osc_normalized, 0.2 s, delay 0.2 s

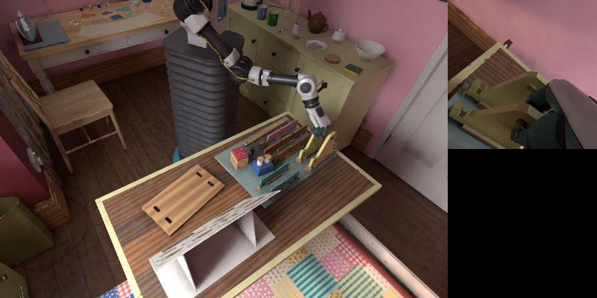R 646 -201 146, -1 0 -100, 91 -42 0, 6, tips 15 37 125, 20 59 126, 3 58 127, -10 40 66, -22 39 59. Base. Camera 655 -1145 966, -29 61 -74, 89 46 3

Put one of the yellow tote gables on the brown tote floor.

[-0.006, 0.001, 0.081, 0.000, 0.000, 0.000, 1.00, 0.000, 0.000, 0.000, 0.000, 0.000, 0.000, 0.000, 0.000, 0.000, 0.000, 0.000, 0.000, 0.000, 0.000, 0.000, 0.000, 0.000, 0.000]
